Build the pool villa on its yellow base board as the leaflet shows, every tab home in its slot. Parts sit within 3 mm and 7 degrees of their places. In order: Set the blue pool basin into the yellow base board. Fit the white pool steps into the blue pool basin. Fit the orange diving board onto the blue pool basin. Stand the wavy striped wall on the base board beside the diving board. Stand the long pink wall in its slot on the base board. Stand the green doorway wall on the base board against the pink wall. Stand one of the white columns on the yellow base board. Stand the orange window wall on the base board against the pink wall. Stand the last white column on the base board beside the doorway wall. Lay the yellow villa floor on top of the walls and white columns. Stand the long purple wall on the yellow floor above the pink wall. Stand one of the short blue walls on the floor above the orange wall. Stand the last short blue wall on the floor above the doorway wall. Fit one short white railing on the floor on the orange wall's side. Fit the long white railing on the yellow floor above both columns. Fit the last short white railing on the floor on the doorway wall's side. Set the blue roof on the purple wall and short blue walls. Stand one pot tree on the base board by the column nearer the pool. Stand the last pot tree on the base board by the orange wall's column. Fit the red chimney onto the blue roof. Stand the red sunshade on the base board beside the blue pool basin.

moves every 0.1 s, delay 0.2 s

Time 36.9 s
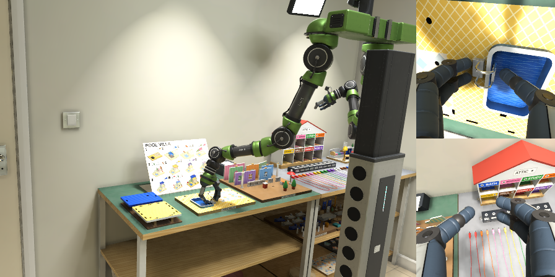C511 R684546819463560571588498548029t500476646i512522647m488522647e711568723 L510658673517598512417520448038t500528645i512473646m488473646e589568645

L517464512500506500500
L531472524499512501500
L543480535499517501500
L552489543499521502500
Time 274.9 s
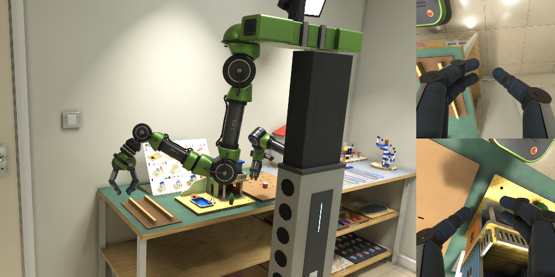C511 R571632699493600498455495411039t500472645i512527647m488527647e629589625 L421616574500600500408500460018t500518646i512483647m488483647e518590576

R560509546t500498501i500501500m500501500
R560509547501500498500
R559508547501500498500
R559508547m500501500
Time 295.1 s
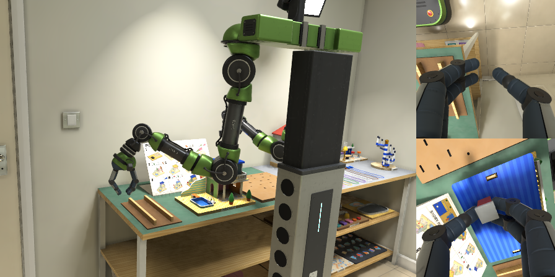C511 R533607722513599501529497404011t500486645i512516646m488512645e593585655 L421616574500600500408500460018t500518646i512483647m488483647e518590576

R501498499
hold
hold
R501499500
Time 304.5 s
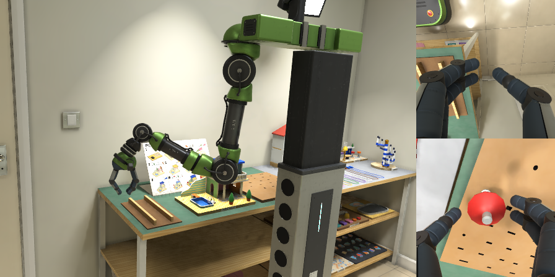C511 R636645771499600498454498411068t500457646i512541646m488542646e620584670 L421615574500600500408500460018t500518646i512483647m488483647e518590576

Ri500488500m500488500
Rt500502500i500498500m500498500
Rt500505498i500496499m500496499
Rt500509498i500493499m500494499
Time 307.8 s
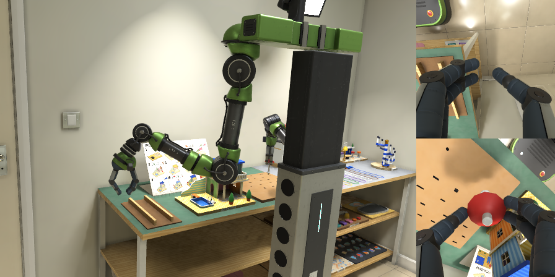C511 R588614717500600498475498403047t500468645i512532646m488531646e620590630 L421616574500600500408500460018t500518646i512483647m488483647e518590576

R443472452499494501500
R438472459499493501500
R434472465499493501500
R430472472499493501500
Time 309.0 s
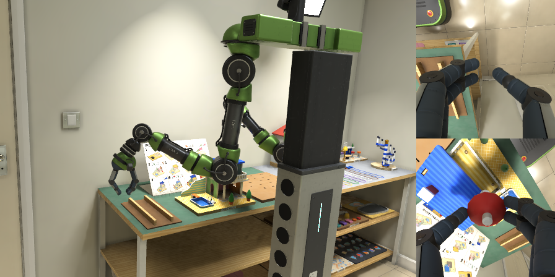C511 R527589691499600500497500400047t500468645i512532646m488531646e593586646 L421616574500600500408500460018t500518646i512483647m488483647e518590576

R428472484500494501500
R427472484499494499500
R428474484497495498500
R430481485497495498500
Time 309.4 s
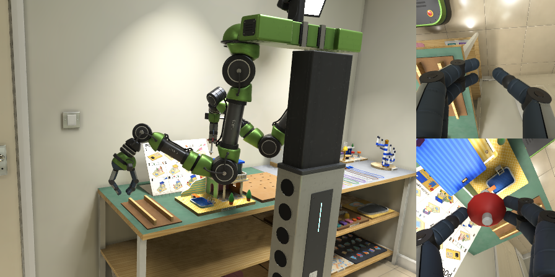C511 R505581687498600501504501400047t500468645i512532646m488531646e575579649 L421616574500600500408500460018t500518646i512483647m488483647e518590576

R434493486497496499500
R445514488498495499500
R458534490499495500500
R475554494500494501500
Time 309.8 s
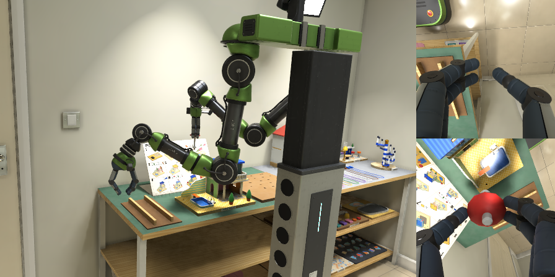C511 R483576684501600498509498400047t500468645i512532646m488531646e557567650 L421616574500600500408500460018t500518646i512483647m488483647e518590576

R488568497500494501500
R497576499500493501500
R501580499500493501500
R502580500500494501500
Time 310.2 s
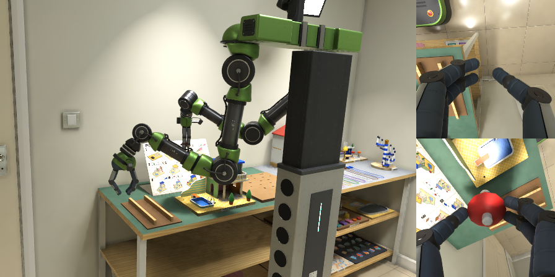C511 R474592682502600497515497401047t500468645i512532646m488531646e554565649 L421616574500600500408500460018t500518646i512483647m488483647e518590576

R502580499500496501500
R502579500
R502578499
R502570500500499501500
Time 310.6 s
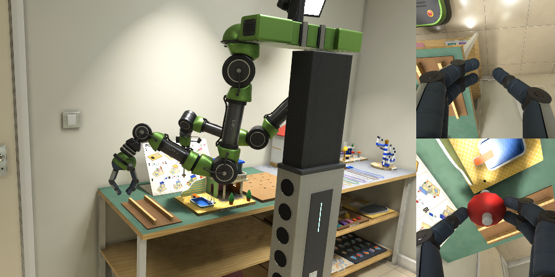C511 R474616682502600497521497402047t500468645i512532646m488531646e560570648 L421616574500600500408500460018t500518646i512483647m488483647e518590576

R502560499
R502540499
R502522499
hold
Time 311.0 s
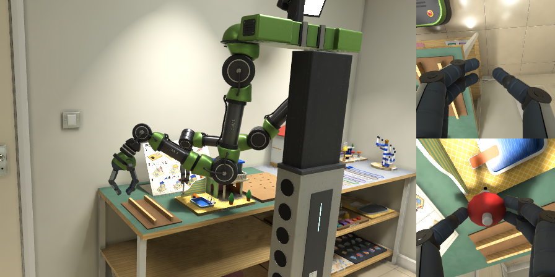C511 R474637682501600497522497402047t500468645i512532646m488531646e561571648 L421616574500600500408500460018t500518646i512483647m488483647e518590576

R502502500
hold
hold
hold
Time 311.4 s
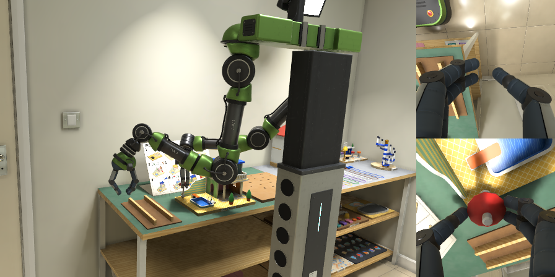C511 R474641682501600497522497402047t500468645i512532646m488531646e561571648 L421616574500600500408500460018t500518646i512483647m488483647e518590576

hold
hold
R502499500
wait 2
R502501501
R502503500
R502505500
R502505500
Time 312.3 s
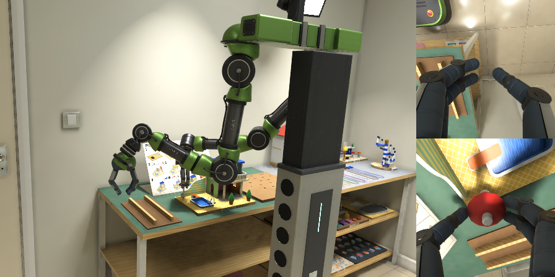C511 R474641682501600497522497402047t500468645i512532646m488531646e561571648 L421616574500600500408500460018t500518646i512483647m488483647e518590576

hold
hold
hold
hold
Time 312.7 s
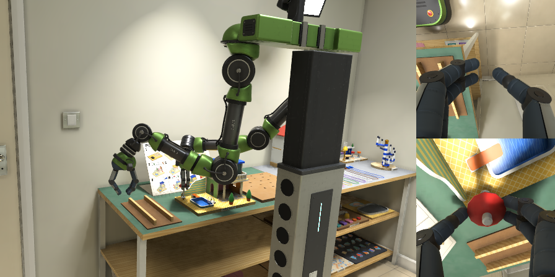C511 R474643682501600497522497402047t500468645i512532646m488531646e561571648 L421616574500600500408500460018t500518646i512483647m488483647e518590576

R501501500
R501502500
hold
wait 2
R502501500
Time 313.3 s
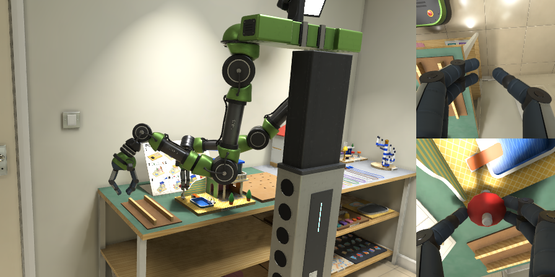C511 R474644682501600497522497402047t500468645i512532646m488531646e561570648 L421616574500600500408500460018t500518646i512483647m488483647e518590576

R501501500
R502503499
R501505499
R501505499
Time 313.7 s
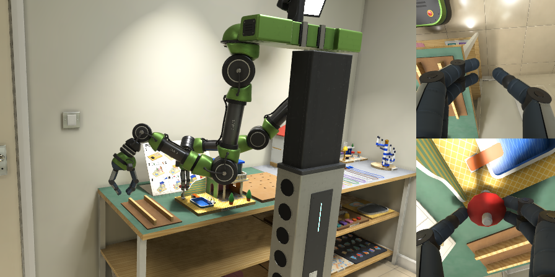C511 R474644682501600497522497402047t500468645i512532646m488531646e561570648 L421616574500600500408500460018t500518646i512483647m488483647e518590576

hold
R502502500
Rt500507499i500491498m500493499
R502500500
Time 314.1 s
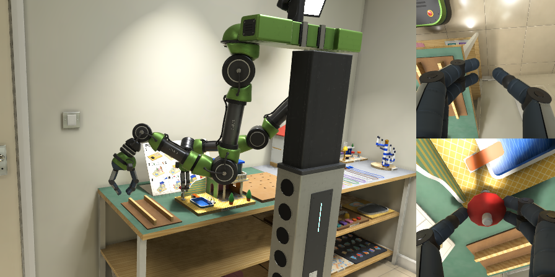C511 R474646682501600497522497402047t500468645i512532646m488531646e560570648 L421616574500600500408500460018t500518646i512483647m488483647e518590576

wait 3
Rt500506499i500494499m500495499
Rt500502500i500498500m500498500
Rt500499500i500501500m500501500
Rt500498500i500502500m500502500
Rt500497500i500503500m500503500
Rt500496500i500504500m500504500
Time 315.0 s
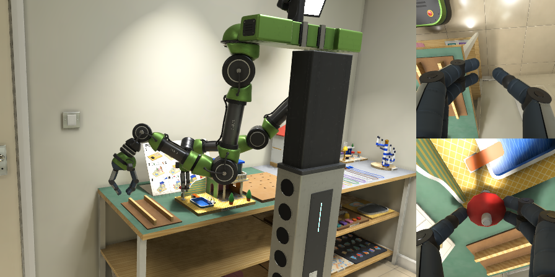C511 R474646682501600497522497402048t500466645i512532646m488532646e560570648 L421616574500600500408500460018t500518646i512483647m488483647e518590576

Rt500494500i500507500m500507500
Rt500495500
hold
Rt500498500
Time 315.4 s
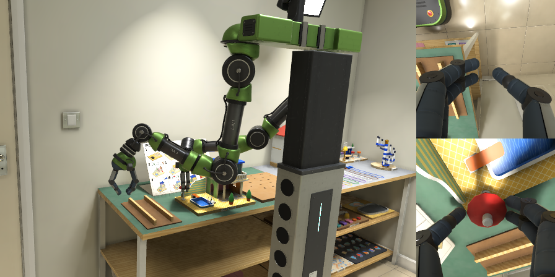C511 R474646682501600497522497402057t500462645i512536646m488536646e560570648 L421616574500600500408500460018t500518646i512483647m488483647e518590576

R501497500
R501487500
R502475499
R506468493
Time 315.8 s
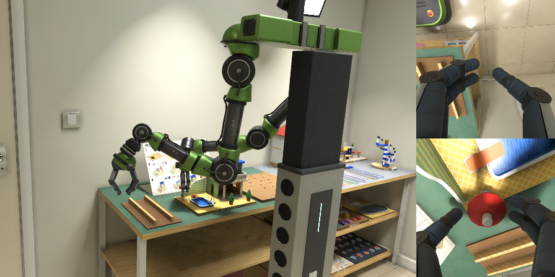C511 R474646682501600497522497402064t500459645i512540646m488540646e560570648 L421616574500600500408500460018t500518646i512483647m488483647e518590576

R513467484t500496500i500504500m500505500
R522468471t500488500i500512500m500513500
R531470459t500488500i500512500
R537469451
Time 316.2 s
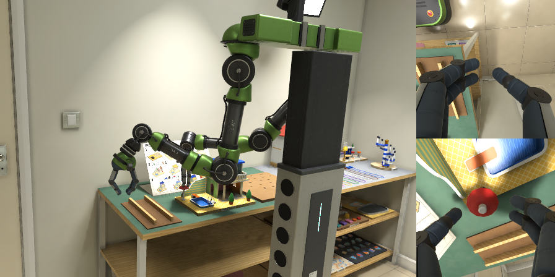C511 R476637680501600497522497402068t500457645i512542646m488542646e563572647 L421616574500600500408500460018t500518646i512483647m488483647e518590576

R540470446
R541470445
R541471446m500501500
R538473450
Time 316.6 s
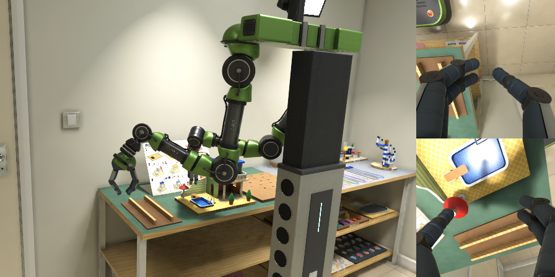C511 R485628665500600498522498402089t500446645i512552646m488552646e574579641 L421616574500600500408500460018t500518646i512483647m488483647e518590576

R533476456
R523483469
hold
hold
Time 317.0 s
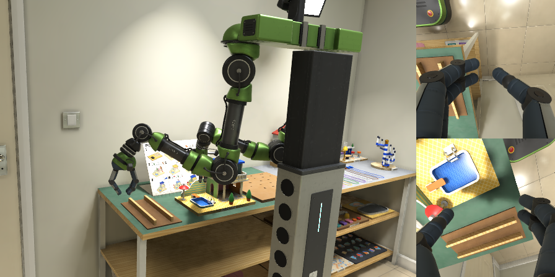C511 R496620650500600498522498402089t500446645i512552646m488553646e583584636 L421616574500600500408500460018t500518646i512483647m488483647e518590576

hold
hold
hold
hold
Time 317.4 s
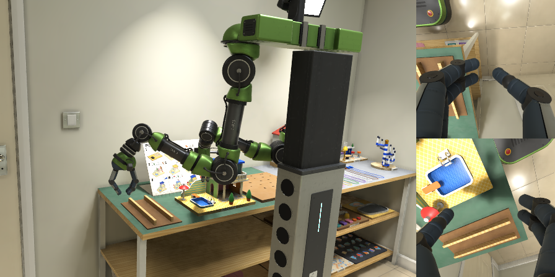C511 R497619647501600497522497402089t500446645i512552646m488553646e585584635 L421616574500600500408500460018t500518646i512483647m488483647e518590576

hold
hold
hold
hold
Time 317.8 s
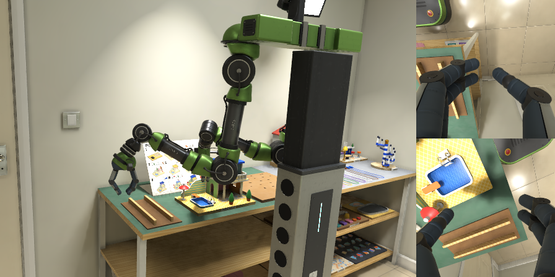C511 R497618647501600497522497402089t500446645i512552646m488553646e584584635 L421616574500600500408500460018t500518646i512483647m488483647e518590576

hold
hold
hold
hold
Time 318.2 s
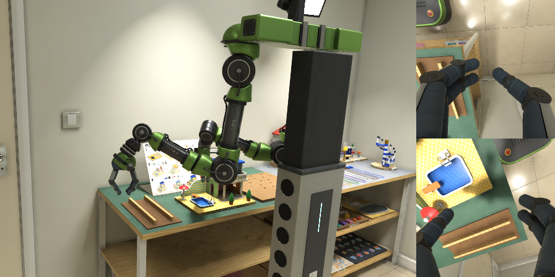C511 R497619647501600497522497402089t500446645i512552646m488553646e584584635 L421616574500600500408500460018t500518646i512483647m488483647e518590576

done
